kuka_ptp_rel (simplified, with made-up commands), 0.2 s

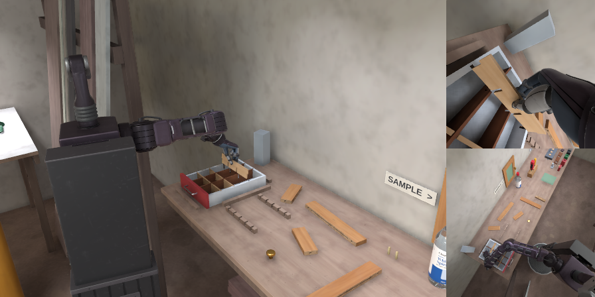R joints 73 71 -99 70 53 -76 82, 403 -582 962, -33 -5 -94, 24 -97 -3, 0, tips 13 35 105, 21 47 105, 7 47 106, -8 32 50, -18 34 44. Torso joints 781. Base. Camera -1212 -49 1796, 87 -27 -41, -31 -95 -5

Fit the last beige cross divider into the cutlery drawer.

PTP_REL {A1 -0.59, A2 -0.36, A3 -0.18, A4 -0.72, A5 -0.14, A6 0.42, A7 0.01}
GRIP(0.6)
